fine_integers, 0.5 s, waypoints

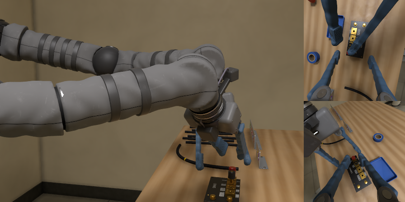R 755 52 129, 32 67 -67, 90 -43 0, 28. L 739 99 83, 17 -27 -95, -97 10 -20, 97. Camera 709 -687 342, -18 97 -14, 98 18 0
75512,5212,12897,-21404,-13460,-9504,2782,73862,9903,8318,20162,-22833,4992,9700

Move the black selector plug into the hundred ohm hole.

75549,5044,10617,-21406,-13456,-9509,2782,74276,8934,4277,20173,-22851,5028,9700
